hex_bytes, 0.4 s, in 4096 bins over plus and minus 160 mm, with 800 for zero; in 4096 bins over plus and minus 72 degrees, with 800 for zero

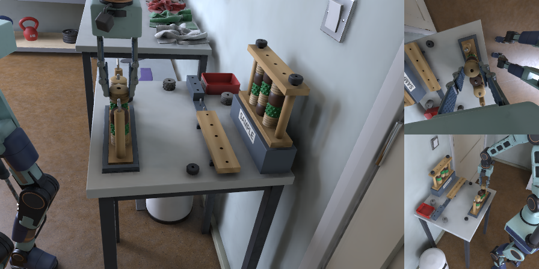R -147 362 686, 0 100 0, -98 0 -21, 41. Camera 541, 6 57 82, 99 -11 0

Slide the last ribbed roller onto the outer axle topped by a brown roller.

8017FE94F8008008009CA
